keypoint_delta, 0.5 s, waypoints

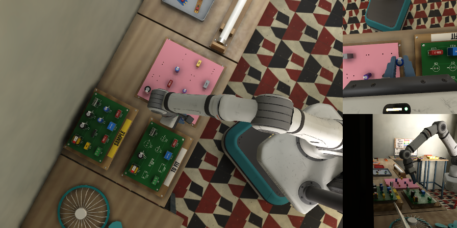R 38 1372 109, 35 92 -17, -44 0 -90, 16. Camera 1430, 0 100 9, 100 0 0

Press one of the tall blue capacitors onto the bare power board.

R463498420473499572524499602
